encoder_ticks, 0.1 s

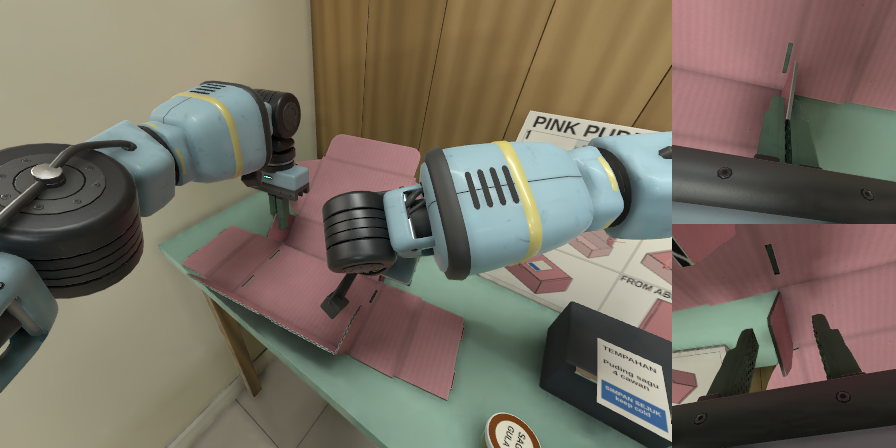R joints 139 16 -109 106 68 -90 120, 561 -85 58, 54 -30 -79, 48 88 0, 50. L joints 132 -2 -113 28 115 -94 -2, 677 110 63, -9 4 -100, 48 88 -1, 2. Torso joints 314. Base. Head 0 38. Camera 229 0 407, 79 0 -62, 0 -100 0
3633,2228,809,3251,2817,1022,3408,50,3555,2030,761,2362,3358,984,2024,2,314,0,0,2048,2045,2480

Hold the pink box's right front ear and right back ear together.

3635,2220,815,3260,2823,1010,3422,50,3581,2097,766,2502,3350,1049,2086,1,314,0,0,2048,2045,2480
